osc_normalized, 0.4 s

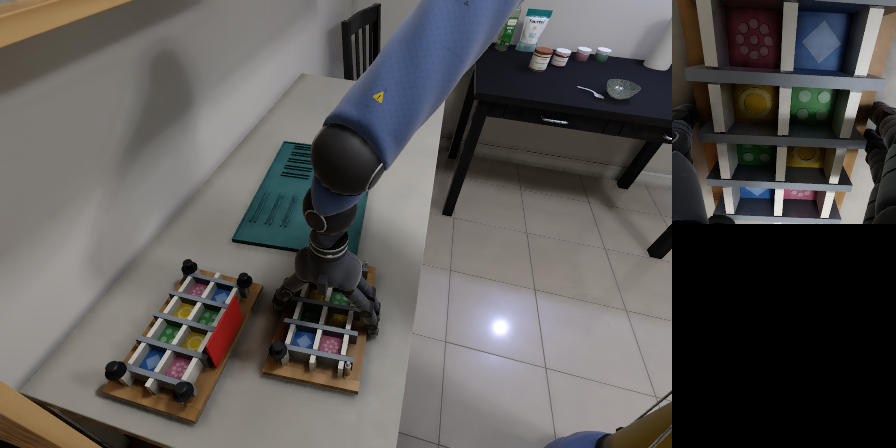R 299 -866 23, 1 0 -100, -43 90 0, 152, tips 0 -94 175, 15 91 177, -15 91 177. Base. Camera 598 -643 623, -58 -41 -70, -60 80 3

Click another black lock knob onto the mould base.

[0.000, 0.000, 0.000, 0.000, 0.000, 0.000, -0.89, 0.000, 0.189, 0.066, 0.000, -0.163, 0.048, 0.000, -0.164, 0.047, 0.000, 0.000, 0.000]
